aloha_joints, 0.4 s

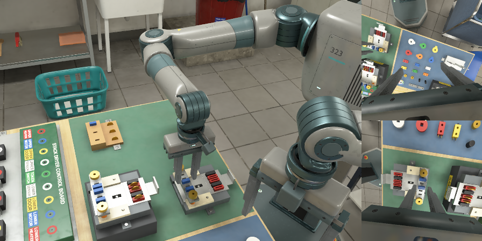R joints 78 43 -79 110 -98 95 2, 574 -217 88, 0 0 -100, 89 -45 0, 38. L joints 105 20 -89 76 102 -99 57, 683 92 294, 0 0 -100, 0 100 0, 128. Torso joints 735. Base. Camera 1069 154 845, -58 -48 -66, -67 74 5
[1.833, 0.346, -1.558, 1.325, 1.785, -1.728, 0.998, 1.00, 1.362, 0.753, -1.387, 1.914, -1.708, 1.654, 0.039, 0.30, 0.735, 0.000, 0.000, 0.000]

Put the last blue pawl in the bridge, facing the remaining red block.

[1.829, 0.348, -1.559, 1.328, 1.782, -1.724, 1.000, 1.00, 1.370, 0.946, -1.367, 1.880, -1.675, 1.640, -0.184, 0.30, 0.738, 0.000, 0.000, 0.000]
